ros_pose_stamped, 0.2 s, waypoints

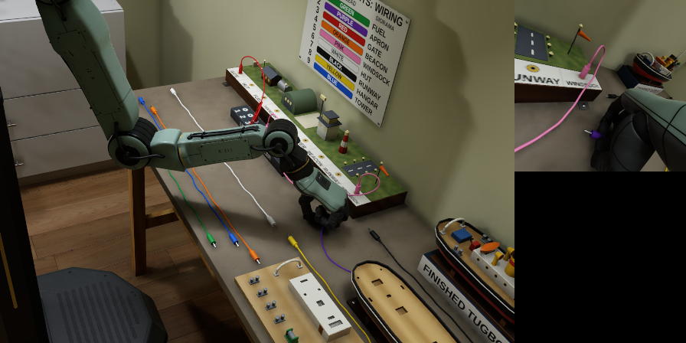R 586 -336 -3, 2 -2 -100, 71 -70 3, 0, tips 21 44 127, 26 66 130, 8 52 85, -13 48 74. Base. Camera -91 -1141 916, 41 69 -60, 89 -44 10
pose: {position: {x: 0.5859, y: -0.3360, z: -0.0031}, orientation: {x: 0.922, y: 0.387, z: 0.007, w: 0.014}}
gripper: {position: 0.0000}
thumb: {thumb_x: 0.0208, thumb_y: 0.0437, thumb_z: 0.1272}
index: {index_x: 0.0258, index_y: 0.0664, index_z: 0.1300}
middle: {middle_x: 0.0082, middle_y: 0.0515, middle_z: 0.0846}
ring: {ring_x: -0.0134, ring_y: 0.0484, ring_z: 0.0744}
base: {forward: 0.0000, left: 0.0000, turn_left: 0.000}

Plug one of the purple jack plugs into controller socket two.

pose: {position: {x: 0.5859, y: -0.3362, z: 0.0069}, orientation: {x: 0.922, y: 0.387, z: 0.007, w: 0.014}}
thumb: {thumb_x: 0.0244, thumb_y: 0.0591, thumb_z: 0.1194}
index: {index_x: 0.0279, index_y: 0.0505, index_z: 0.1208}
middle: {middle_x: 0.0082, middle_y: 0.0514, middle_z: 0.0806}
ring: {ring_x: -0.0134, ring_y: 0.0488, ring_z: 0.0715}
